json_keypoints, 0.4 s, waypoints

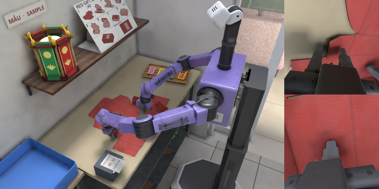R 481 81 819, 7 33 -94, 100 0 7, 0. L 571 275 827, 0 -32 -95, -1 -95 32, 40. Base. Camera -46 1104 1947, 35 -69 -63, -90 -42 -3
{"right": {"points": [472.4, 41.9, 931.8, 471.0, 81.2, 817.9, 490.9, 81.1, 819.4]}, "left": {"points": [571.7, 313.7, 940.5, 571.3, 246.3, 836.7, 571.6, 303.1, 817.2]}, "base": [0.0, 0.0, 0.000]}

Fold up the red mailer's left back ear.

{"right": {"points": [472.6, 42.1, 924.9, 470.9, 81.4, 811.1, 490.9, 81.3, 812.5]}, "left": {"points": [571.7, 289.8, 955.7, 571.7, 220.0, 853.6, 571.9, 276.2, 832.7]}, "base": [0.0, 0.0, 0.001]}
